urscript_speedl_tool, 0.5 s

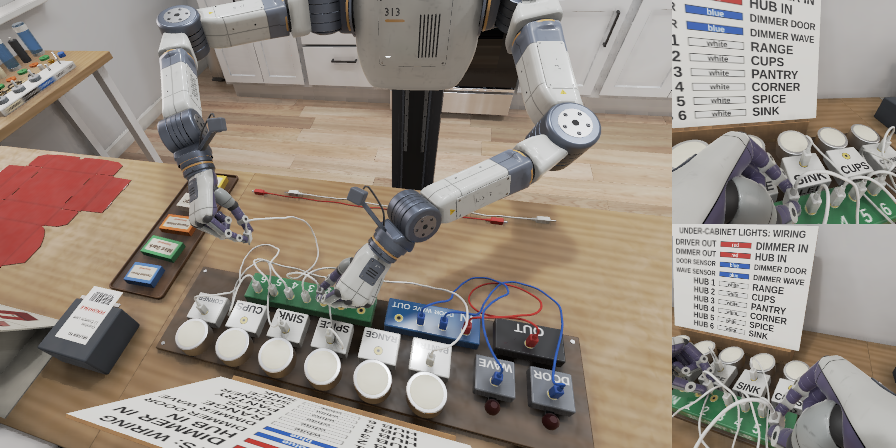R -242 526 449, 56 82 -15, -27 0 -96, 2, tips 14 35 125, 17 58 126, 7 45 62, -10 43 56, -22 42 51. L -94 598 351, -68 71 19, 27 1 96, 2, tips 15 -35 124, 16 -59 125, 7 -45 63, -10 -43 56, -22 -41 51. Base. Camera 1485, -9 75 65, 99 12 0

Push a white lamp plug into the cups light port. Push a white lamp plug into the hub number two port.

speedl(in_tool([0.000, 0.000, 0.000, 0.00, 0.00, 0.00]), a=5) # right
rq_move(255) # right
set_thumb([0.000, 0.000, 0.000]) # right
set_index([0.000, 0.000, 0.000]) # right
set_middle([0.000, 0.000, 0.000]) # right
set_ring([0.000, 0.000, 0.000]) # right
set_little([0.000, 0.000, 0.000]) # right
speedl(in_tool([-0.017, 0.001, 0.013, 0.03, 0.10, 0.03]), a=5) # left
rq_move(254) # left
set_thumb([0.000, 0.000, 0.000]) # left
set_index([0.000, 0.000, 0.000]) # left
set_middle([0.000, 0.000, 0.000]) # left
set_ring([0.000, 0.000, 0.000]) # left
set_little([0.000, 0.000, 0.000]) # left
set_base([0.000, 0.000, 0.000])
